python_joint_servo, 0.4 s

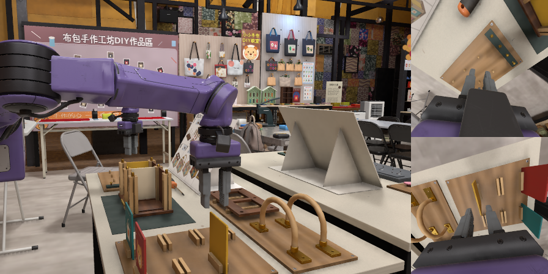R joints 149 73 26 93 -45 -100 -39, 476 -484 138, 0 0 -100, -99 16 0, 30. L joints 123 52 53 104 -47 -90 9, 503 254 118, 0 0 -100, -88 -48 0, 22. Torso joints 683. Base. Camera 143 -1082 363, 46 88 -14, 89 -46 0
right.servo_j([2.594, 1.270, 0.457, 1.631, -0.784, -1.742, -0.689])
right.gripper.move(0.030)
left.servo_j([2.140, 0.905, 0.921, 1.816, -0.816, -1.566, 0.156])
left.gripper.move(0.022)
torso.move(0.683)
base.move(0.000, 0.000, 0.000)

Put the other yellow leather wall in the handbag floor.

right.servo_j([2.557, 1.284, 0.459, 1.586, -0.808, -1.713, -0.792])
